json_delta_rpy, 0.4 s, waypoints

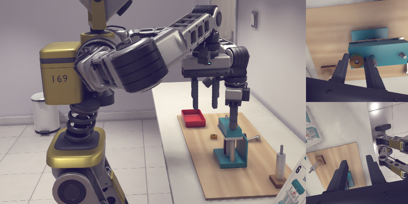R 317 -266 293, 0 0 -100, -100 0 0, 37. L 449 -54 159, -1 1 -100, 33 94 0, 31. Base. Camera 140 -1178 581, 5 96 -29, 100 -6 -3

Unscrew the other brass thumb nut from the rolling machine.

{"right": {"position": {"x": -0.1, "y": -0.8, "z": 0.4}, "rotation": {"roll": 0.3, "pitch": 0.3, "yaw": 0.6}, "grip": 0.33}, "left": {"position": {"x": -0.4, "y": -0.3, "z": -0.6}, "rotation": {"roll": 0.0, "pitch": -0.1, "yaw": 3.3}, "grip": 0.00}, "base": {"forward": 0.1, "left": 0.1, "turn_left": 0.0}}
